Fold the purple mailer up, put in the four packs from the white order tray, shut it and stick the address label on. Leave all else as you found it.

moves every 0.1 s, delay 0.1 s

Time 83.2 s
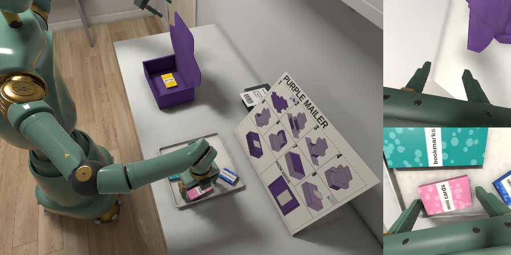C552 R508706343500600500588500548103e438652325 L475647527578563503440576476060e368607561

R500500500500500500460
R500499500500499500460
R500499500500499500490
R499499500500500500490
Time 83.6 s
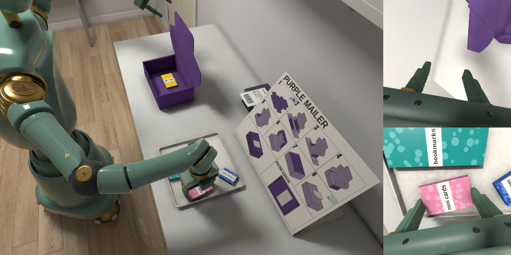C552 R509707342500600500587500549084e438652325 L475647527578563503440576476060e368607561

R499499500500500500490
hold
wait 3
R500478500
R499457501
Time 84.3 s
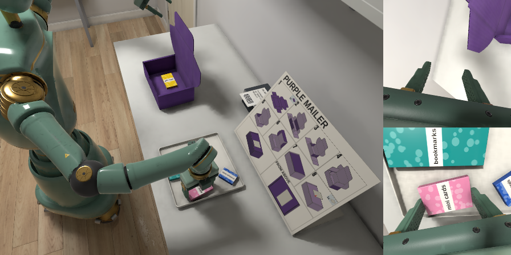C552 R508706343500600499587501549084e438652325 L475647527578563503440576476060e368607561

R497448505500501500500
R496452512
R494461525500501500500
R491472537500501500500
